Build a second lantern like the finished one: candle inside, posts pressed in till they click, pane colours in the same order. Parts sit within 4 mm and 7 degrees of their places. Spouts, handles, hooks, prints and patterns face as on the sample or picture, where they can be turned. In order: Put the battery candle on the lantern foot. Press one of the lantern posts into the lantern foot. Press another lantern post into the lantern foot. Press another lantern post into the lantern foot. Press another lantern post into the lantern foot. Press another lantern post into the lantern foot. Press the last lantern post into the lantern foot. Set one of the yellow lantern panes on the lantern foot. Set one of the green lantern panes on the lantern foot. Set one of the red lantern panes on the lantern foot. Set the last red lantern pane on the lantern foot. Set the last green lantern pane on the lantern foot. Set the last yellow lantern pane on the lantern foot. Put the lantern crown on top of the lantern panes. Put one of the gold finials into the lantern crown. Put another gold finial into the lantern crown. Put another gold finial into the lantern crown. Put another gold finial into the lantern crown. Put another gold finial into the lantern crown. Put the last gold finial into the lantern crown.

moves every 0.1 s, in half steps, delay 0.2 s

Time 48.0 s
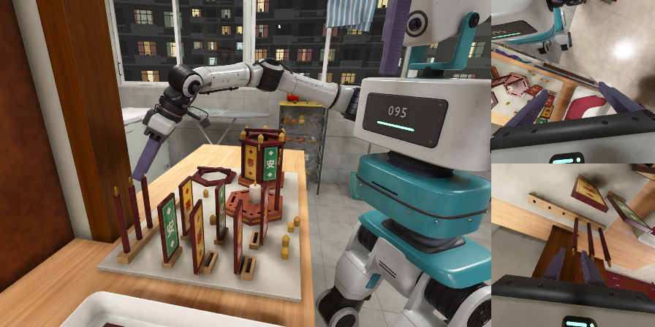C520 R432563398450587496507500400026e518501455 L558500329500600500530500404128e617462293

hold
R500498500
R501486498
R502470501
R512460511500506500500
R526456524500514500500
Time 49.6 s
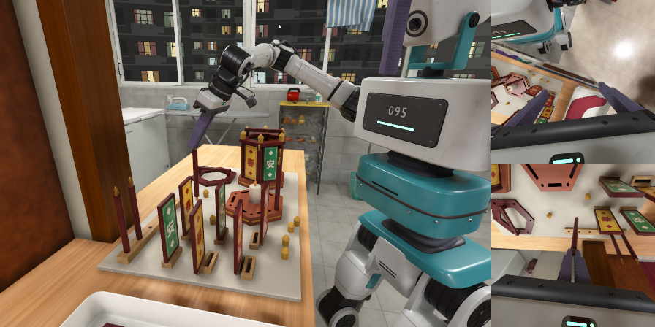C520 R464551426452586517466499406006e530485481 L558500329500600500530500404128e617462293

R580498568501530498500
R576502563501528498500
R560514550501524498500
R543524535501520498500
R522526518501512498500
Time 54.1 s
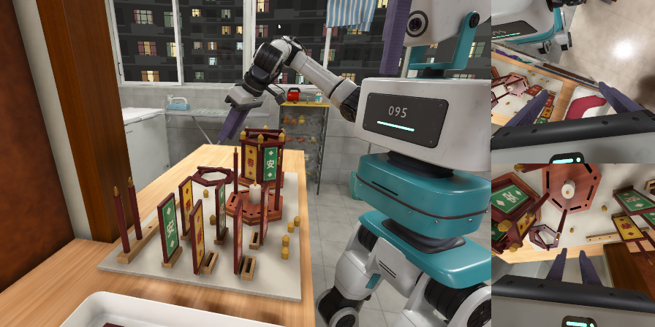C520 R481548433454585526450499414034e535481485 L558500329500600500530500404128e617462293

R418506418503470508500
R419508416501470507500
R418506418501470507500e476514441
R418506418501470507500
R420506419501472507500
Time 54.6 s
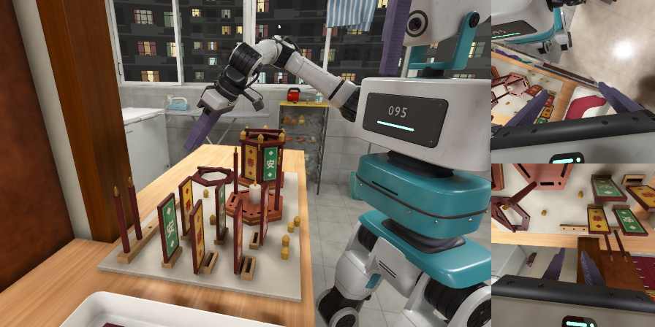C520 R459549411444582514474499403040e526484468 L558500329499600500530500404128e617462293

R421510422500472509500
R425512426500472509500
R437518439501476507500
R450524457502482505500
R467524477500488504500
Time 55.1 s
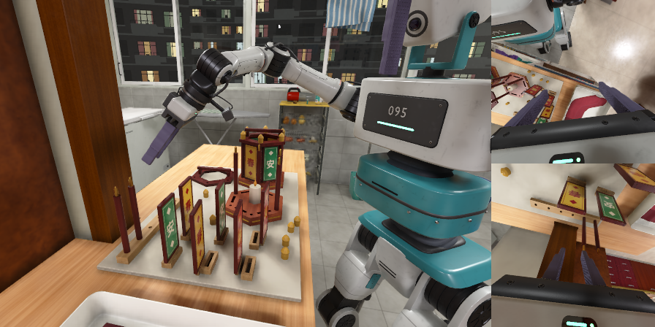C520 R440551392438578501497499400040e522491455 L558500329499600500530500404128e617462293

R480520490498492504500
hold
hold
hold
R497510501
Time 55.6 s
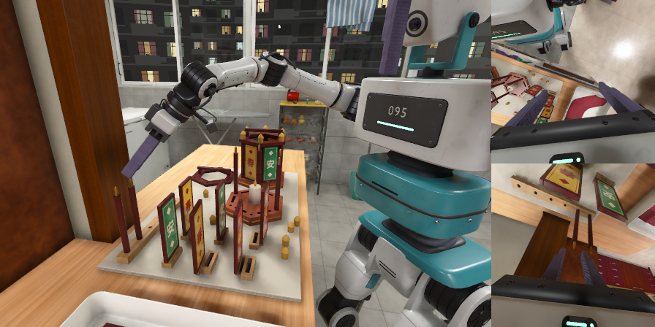C520 R432556386436577495508500400040e519497450 L558500329500600500530500404128e617462293

R494520499
R489528499
R487530498
R491524500
R496516500
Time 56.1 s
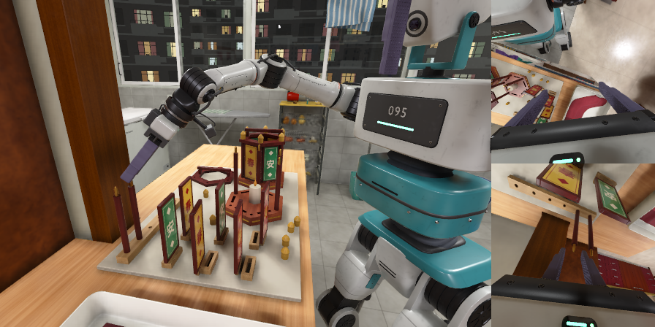C520 R431560386436577495508500400040e518500449 L558500329500600500530500404128e617462293

hold
hold
R500500500502500501460
hold
hold
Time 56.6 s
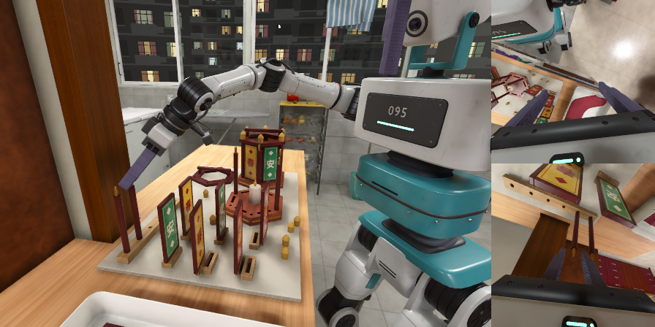C520 R430563385436576495508500400040e518501448 L558500329500600500530500404128e617462293

hold
hold
hold
hold
hold
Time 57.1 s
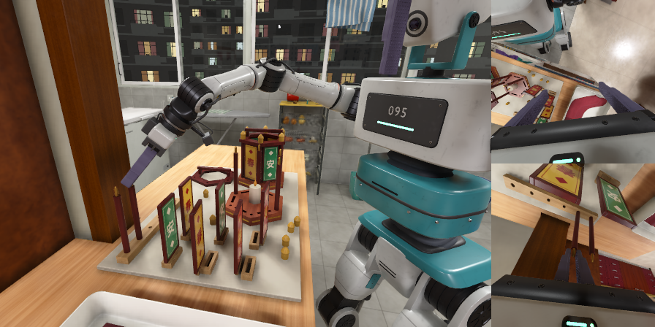C520 R430563385435576495508500400007e518501448 L558500329500600500530500404128e617462293

R500496500
R500484500
R501470503
R511460514500502500500
R523458534500506500500
R540466558501508498500
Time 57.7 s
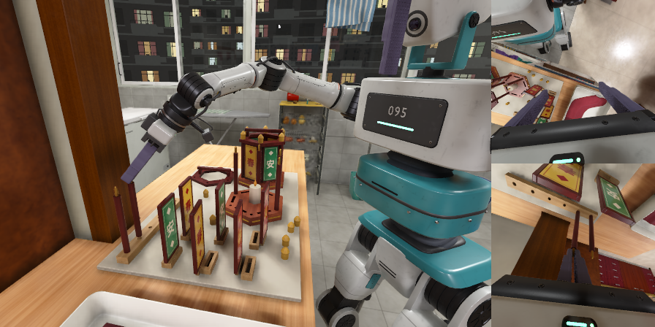C520 R430560386435576495508500400006e518500448 L558500329500600500530500404128e617462293

R555480577499508497500e520460584
R562490585498508499500
R564494586501508498500
R570496583501510498500
R577496573501510498500
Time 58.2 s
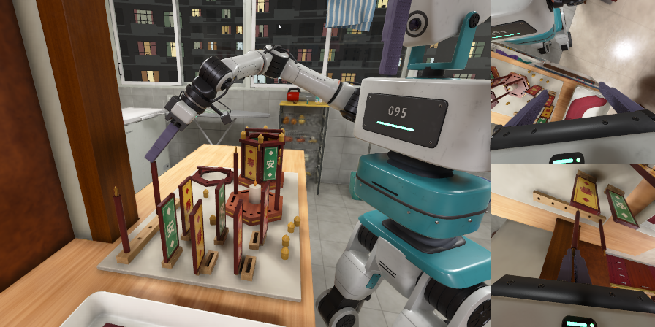C520 R443552404435576499501499400006e525489471 L558500329500600500530500404128e617462293

R590496557501508498500
R598496541501508498500e533480546
R602496520501510498500
R604496503501510498500
R605496488501510498500
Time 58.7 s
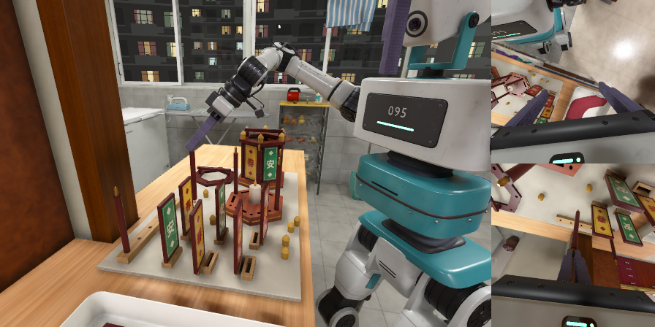C520 R464550419435576503494499400006e532486486 L558500329500600500530500404128e617462293

R603496478501510498500
R601500473501508498500e507462454
R596504475501508498500
R578514479501508498500
R556526483
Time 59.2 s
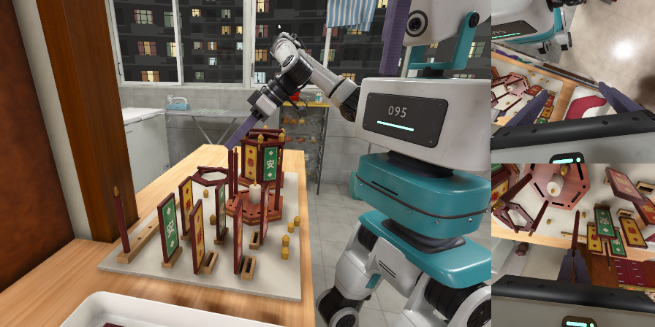C520 R494549415436576510485500401006e536476480 L558500329500600500530500404128e617462293

R530528490501502498500
R509522496
R501514498
R500508500
hold
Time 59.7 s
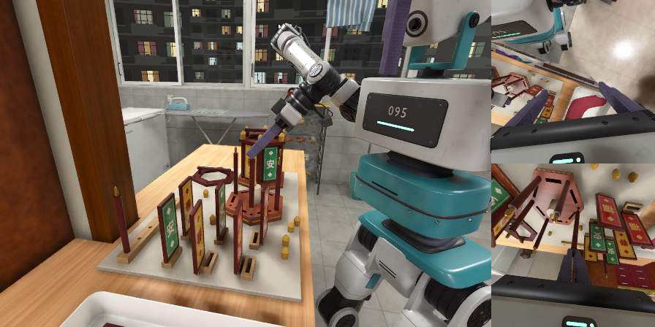C520 R504554413437576512482501402006e534475473 L558500329500600500530500404128e617462293

hold
hold
R500510500
R500520500
R500526500
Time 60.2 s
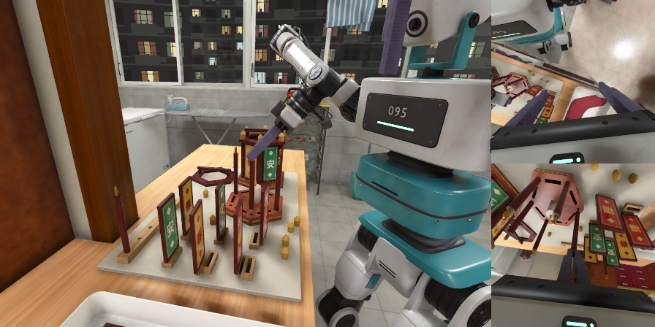C520 R504556413437577512482500402006e533476472 L558500329500600500530500404128e617462293

R500526500
R497524501
R496522503
R496524503
hold
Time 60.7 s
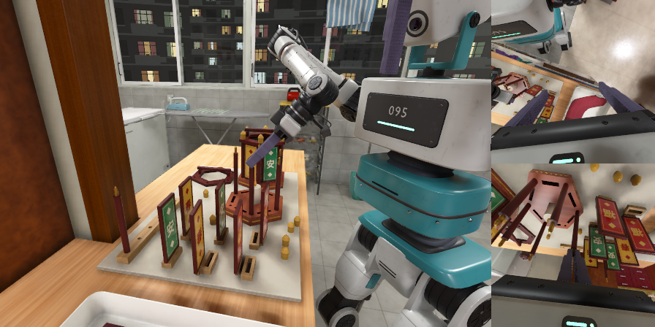C520 R504560412436576512482500402006e531478471 L558500329499600500530500404128e617462293

hold
R501512503
R504504502e505494503
R502500501
R502498501
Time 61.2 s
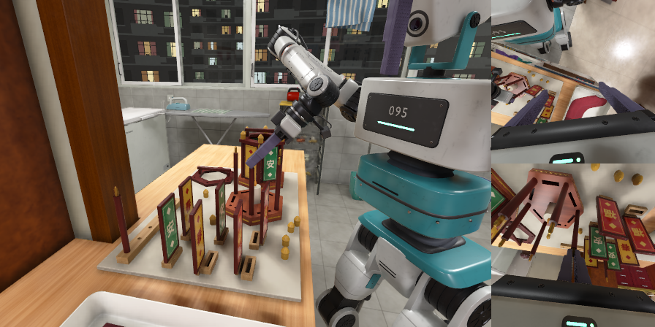C520 R504561412436576512482500402006e532477470 L558500329500600500530500404128e617462293

R502496501
hold
hold
hold
R503498499
R503500499500500500525
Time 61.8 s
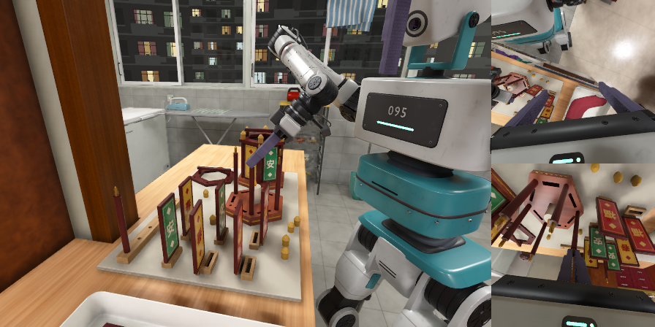C520 R504561413437576512482500402006e532477471 L558500329500600500530500404128e617462293

hold
hold
hold
hold
hold
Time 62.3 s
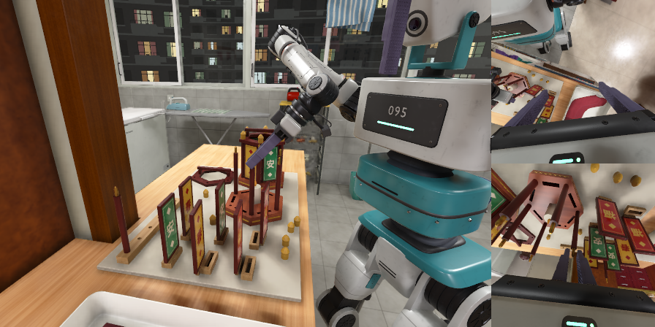C520 R504561413436576512482500402028e532477471 L558500329500600500530500404128e617462293

R500498500
R505486498
R508470497
R495462488500496500500
R473460477500492500509
R442474464500488500500
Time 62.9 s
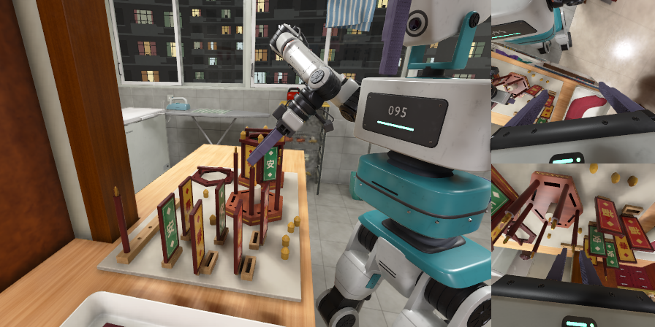C520 R505555411436576511483500401031e534475472 L558500329500600500530500404128e617462293

R415486455500482500500
R402496450500480500500e481522493
R397498450500480500500e480522486
R398500448499480502500e479524480
R398500448499480502500
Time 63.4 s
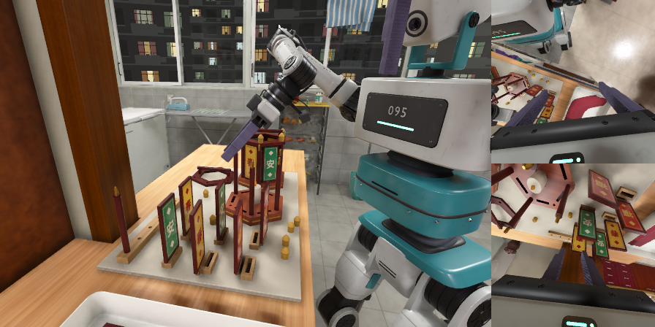C520 R483551400436577502498501400040e530479471 L558500329499600500530500404128e617462293

R398500448499480502500
R398500448499480502500
R399500447499480502500
R399500447499480502500
R400502449499480502500
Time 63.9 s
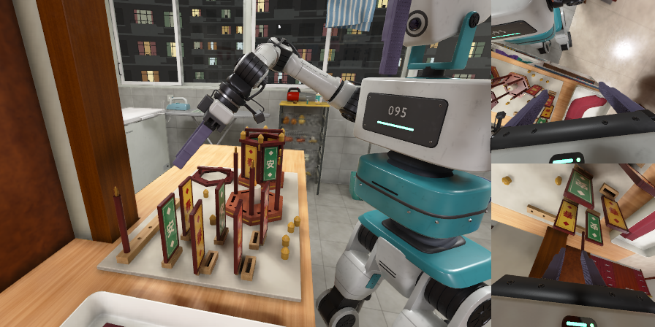C520 R455551386437577490516500401040e524488462 L558500329499600500530500404128e617462293

R406504452499480502500
R420512459499482502500
R438520468499486502500
R462522478499492502500
R481518488
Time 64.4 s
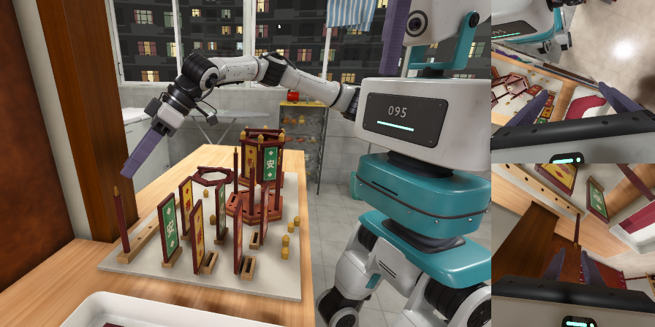C520 R432553375440577481531500405040e519499448 L558500329499600500530500404128e617462293

R494510495499498502500
R498504499
hold
hold
R498508499
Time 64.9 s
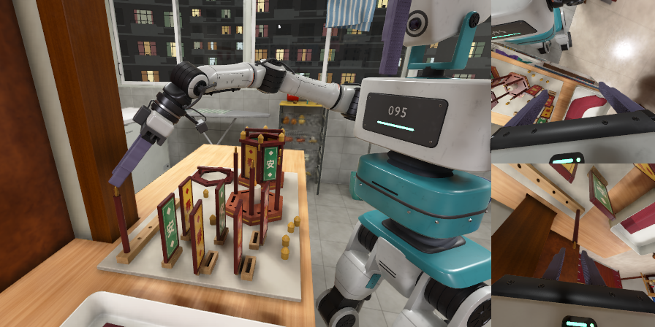C520 R430556373439577479533500406040e518502446 L558500329500600500530500404128e617462293

R495518497
R492528494
R490530493
R491524495
R495514497
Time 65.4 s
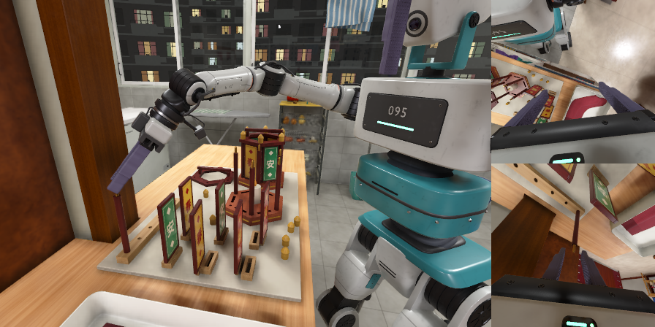C520 R429560372439577479533500406040e518504445 L558500329500600500530500404128e617462293

R497506501
hold
R500500500500500500460
hold
R500500500
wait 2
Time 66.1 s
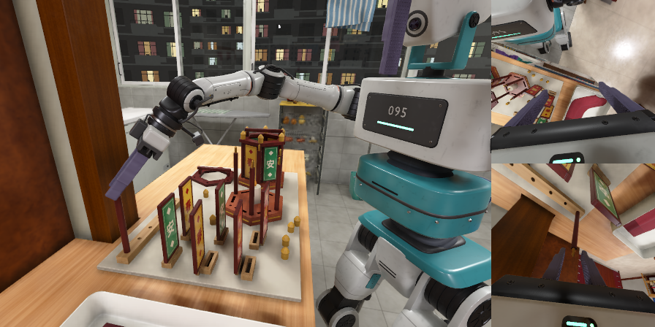C520 R428563372439577479533500406040e517506443 L558500329500600500530500404128e617462293

hold
hold
hold
R500498500
R500484500
R503468504
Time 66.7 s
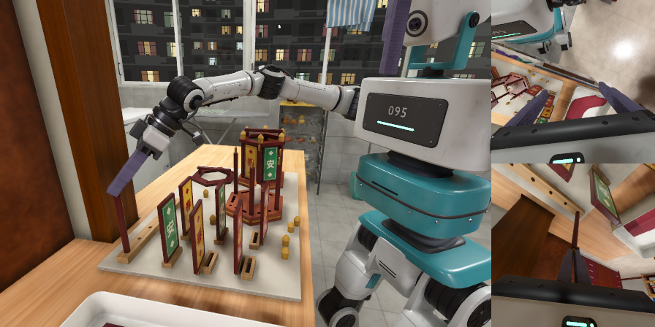C520 R428563372439577479533500406006e517506443 L558500329500600500530500404128e617462293

R510458521500504500500
R519456543500510500500e508456542
R531466572500516500500
R542480593500518500500
R549492601500518500500
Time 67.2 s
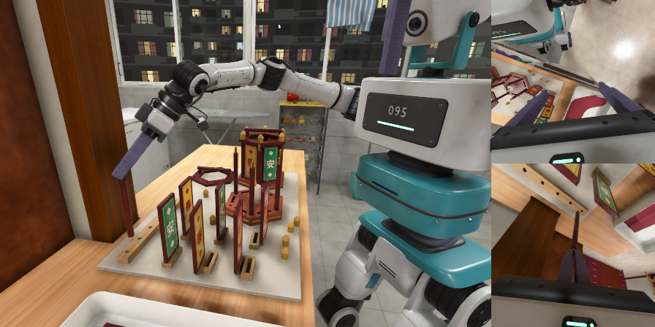C520 R430554378438576482528500404006e518500448 L558500329500600500530500404128e617462293

R554494601499520497500
R563496597499520497500
R571494590501520498500
R582496577501520498500
R590494566501520498500e535480556
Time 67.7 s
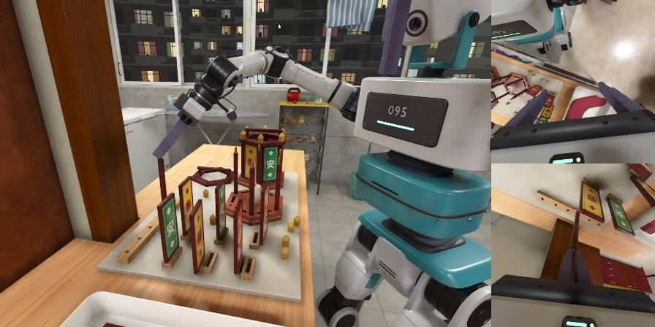C520 R448551407435576493509499400006e526490478 L558500329500600500530500404128e617462293

R597496556503520499500e535476542
R603496545501520498500e531478532
R604498539501520498500
R599502535502518496500
R582512528502516496500
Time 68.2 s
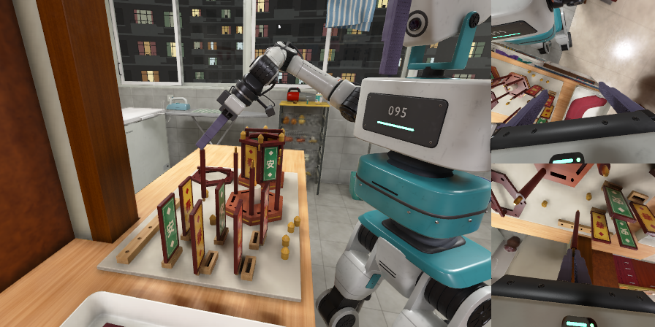C520 R471550420435576504493499400006e533486489 L558500329500600500530500404128e617462293

R562522520501514498500
R535526511
R512524504501504498500
R500516500
R498508499
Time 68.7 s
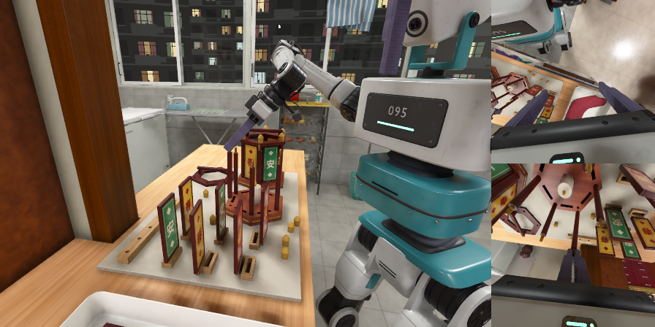C520 R488555426437577512482500402006e535485491 L558500329500600500530500404128e617462293

hold
hold
hold
R502510501
R503520499
R502524501e496502495
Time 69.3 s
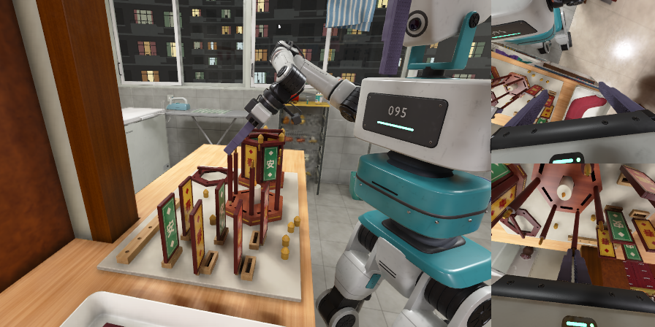C520 R488556426437577512481500402006e535485491 L558500329500600500530500404128e617462293

R500524500
R498522499
R496522500
hold
R498522504
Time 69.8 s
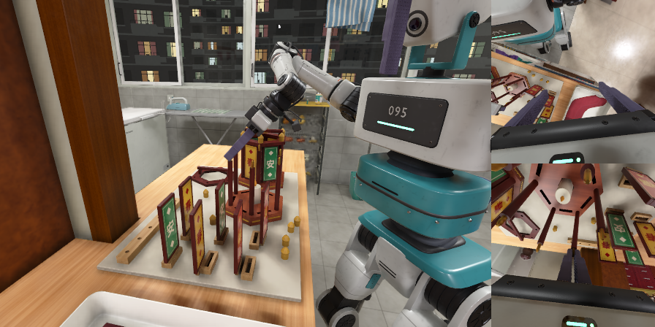C520 R488560426436576512481500402006e533486489 L558500329499600500530500404128e617462293

hold
hold
R504514502
R506506501
R506502501
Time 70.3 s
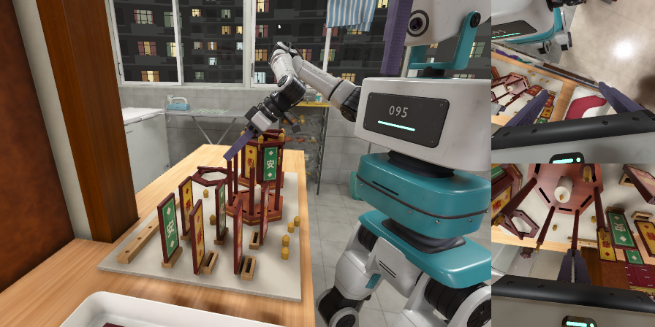C520 R487560426435575512481500402006e533486489 L558500329499600500530500404128e617462293

R504500500
R502498501
hold
hold
hold
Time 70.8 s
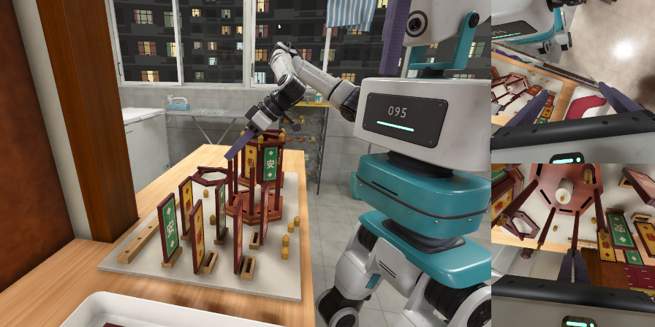C520 R488560426437576512481500402006e534486490 L558500329500600500530500404128e617462293

R503496499
R503488499
R502478501
R500472500
R498480499
hold
